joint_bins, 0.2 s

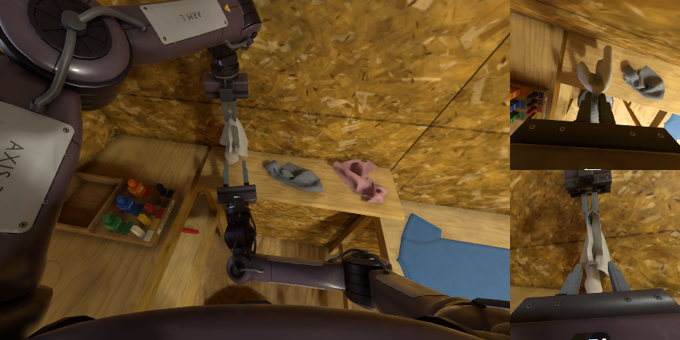R joints 27 6 -90 79 81 -10 20, 527 62 1152, 96 10 26, 10 -99 0, 44. L joints 116 -5 -133 45 -77 50 137, 629 74 1262, 0 0 -100, 3 -100 0, 11. Torso joints 930. Base. Head 0 52. Camera 133 0 1634, 62 0 -79, 0 -100 0

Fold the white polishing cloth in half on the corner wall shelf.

123 131 136 131 119 136 131 130 128 128 128 128 128 127 128 14 129 128 128 128 128 128
